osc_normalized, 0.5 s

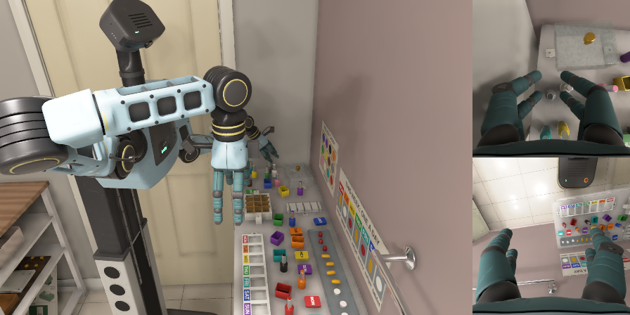R 364 -304 456, 0 0 -100, 0 100 0, 112, tips 19 -66 131, 19 66 131, -19 66 131, -19 -66 131. L 399 569 93, 56 13 -82, 22 -98 0, 27, tips 18 21 131, 19 -22 131, -19 -22 131, -19 22 131. Base. Camera 468 -841 831, -15 87 -46, 99 14 -5

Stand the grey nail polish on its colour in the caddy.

[0.000, 0.000, 0.000, 0.000, 0.000, 0.000, -1.00, 0.000, 0.000, 0.000, 0.000, 0.000, 0.000, 0.000, 0.000, 0.000, 0.000, 0.000, 0.000, -0.007, 0.001, -0.100, 0.000, 0.000, 0.000, 0.87, 0.000, -0.048, 0.000, 0.000, 0.034, 0.000, 0.000, 0.034, 0.000, 0.000, -0.034, 0.000, 0.000, 0.000, 0.000]
